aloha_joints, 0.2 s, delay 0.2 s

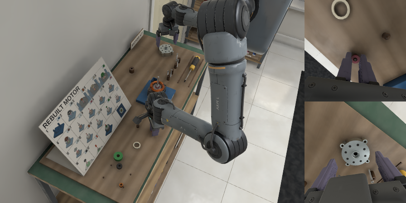R joints -6 -2 13 91 7 -84 26, 378 -331 80, 0 0 -100, -71 -70 0, 91. L joints -28 22 -21 104 -23 -68 -87, 197 197 36, 0 0 -100, 68 -74 0, 20. Torso joints 651. Base. Camera -37 849 1087, 23 -59 -78, -90 -44 6
[-0.481, 0.380, -0.366, 1.811, -0.400, -1.195, -1.522, 0.21, -0.112, -0.037, 0.228, 1.595, 0.115, -1.475, 0.451, 0.97, 0.651, 0.000, 0.000, 0.000]

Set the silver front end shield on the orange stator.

[-0.469, 0.313, -0.369, 1.941, -0.481, -1.364, -1.512, 0.16, -0.112, -0.036, 0.228, 1.595, 0.115, -1.475, 0.451, 0.97, 0.651, 0.000, 0.000, 0.000]
